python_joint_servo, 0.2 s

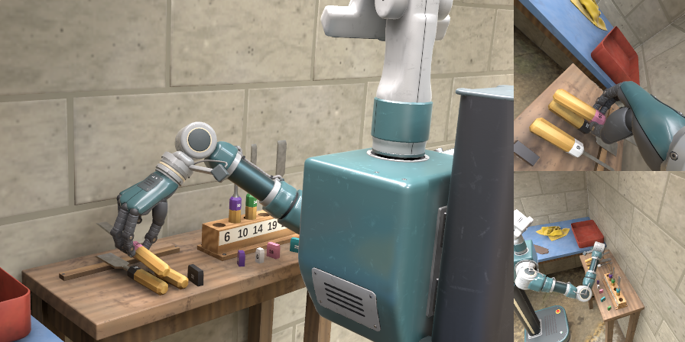R joints 58 15 -43 93 74 -86 -37, 535 86 69, 13 9 -99, -5 100 8, 19, tips 15 31 123, 23 65 125, 6 65 124, -9 41 58, -21 40 52. Torso joints 555. Base. Camera -448 724 502, 71 -67 -24, -68 -74 5
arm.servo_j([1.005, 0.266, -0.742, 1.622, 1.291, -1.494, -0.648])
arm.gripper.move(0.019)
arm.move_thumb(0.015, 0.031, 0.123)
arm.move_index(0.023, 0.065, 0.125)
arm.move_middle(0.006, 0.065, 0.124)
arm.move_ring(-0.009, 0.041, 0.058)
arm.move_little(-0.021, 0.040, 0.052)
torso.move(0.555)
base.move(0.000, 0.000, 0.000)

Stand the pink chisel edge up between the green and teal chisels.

arm.servo_j([0.915, 0.435, -0.618, 1.848, 1.334, -1.463, -0.759])
arm.gripper.move(0.004)
arm.move_thumb(0.016, 0.047, 0.119)
arm.move_index(0.023, 0.058, 0.123)
arm.move_middle(0.006, 0.057, 0.121)
arm.move_ring(-0.010, 0.042, 0.057)
